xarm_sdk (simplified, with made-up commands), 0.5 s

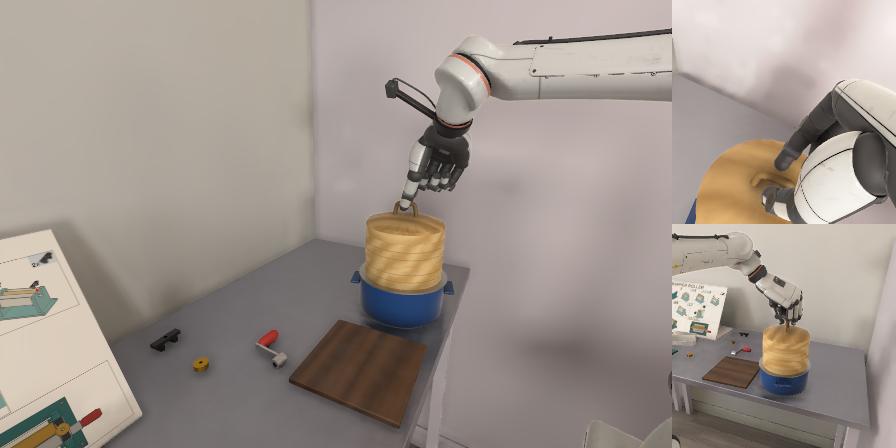R 574 -60 278, 34 8 -94, 30 -95 3, 9, tips 22 45 177, 22 88 178, 9 62 104, -14 57 93, -30 55 84. Base. Camera 228 555 428, 65 -70 -29, -73 -68 0
arm.set_servo_cartesian([574.3, -59.8, 277.5, 178.4, -20.5, 18.0])
arm.set_gripper_position(55)
arm.move_thumb(21.5, 45.0, 176.8)
arm.move_index(22.2, 88.3, 178.4)
arm.move_middle(9.2, 62.0, 103.8)
arm.move_ring(-14.0, 57.4, 93.3)
arm.move_little(-30.3, 55.1, 84.2)
base.move(0.0, 0.0, 0.0)

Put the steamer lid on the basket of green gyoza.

arm.set_servo_cartesian([568.8, -54.1, 311.9, 178.4, -20.5, 18.0])
arm.set_gripper_position(234)
arm.move_thumb(21.4, 24.5, 176.8)
arm.move_index(21.6, 108.3, 178.4)
arm.move_middle(9.2, 62.1, 104.8)
arm.move_ring(-14.1, 56.9, 93.9)
arm.move_little(-29.8, 55.2, 84.2)
base.move(0.1, 0.0, 0.0)
